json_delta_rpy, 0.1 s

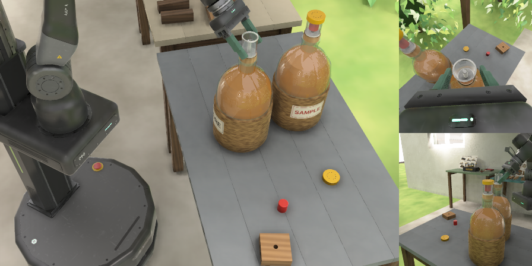R 509 308 361, 72 -7 -69, -9 -100 0, 68. Camera 861 -630 1171, -31 57 -76, 88 48 0

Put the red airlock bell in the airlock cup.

{"arm": {"position": {"x": -5.2, "y": 0.7, "z": 2.9}}}
